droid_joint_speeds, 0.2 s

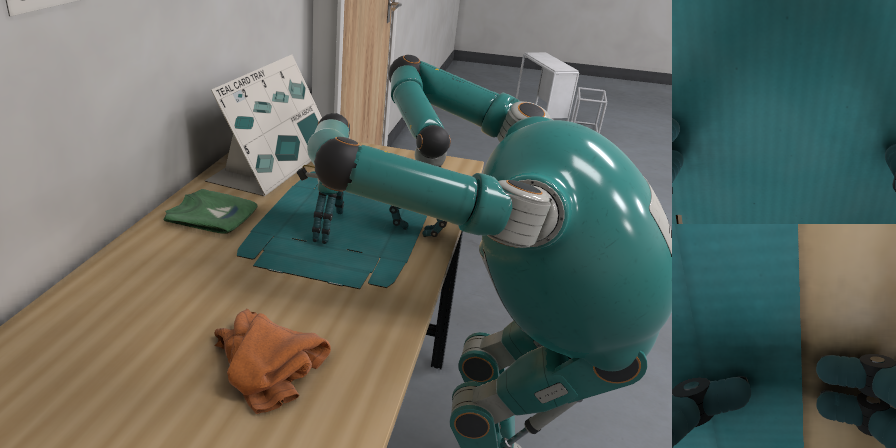R joints 132 46 -86 138 93 -79 -58, 307 -34 806, 8 -1 -100, -100 3 -8, 37, tips 0 -28 130, 12 26 131, -12 26 131. L joints 131 45 -90 96 -77 80 -15, 505 17 820, 0 0 -100, -2 -100 0, 126, tips 0 75 145, 12 -74 147, -12 -74 147. Torso joints 322. Base. Camera 134 1285 1548, 24 -84 -48, -96 -29 3

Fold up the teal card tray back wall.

[-0.01, -0.01, -0.01, -0.02, -0.02, 0.00, -0.01, 0.71, 0.000, 0.000, 0.000, 0.000, 0.000, 0.000, 0.000, 0.000, 0.000, -0.01, 0.00, 0.00, 0.01, -0.01, -0.01, 0.00, 0.00, 0.000, 0.000, 0.000, 0.000, 0.000, 0.000, 0.000, 0.000, 0.000, 0.000, 0.000, 0.000, 0.00]
